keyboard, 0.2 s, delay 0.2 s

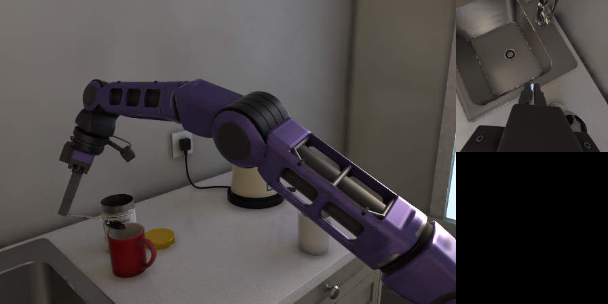R -347 339 754, -41 91 -9, -19 2 98, 8. Camera 503, -1 29 96, 100 2 0

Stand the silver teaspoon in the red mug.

> d13 r6 w4 k2 j8 x8
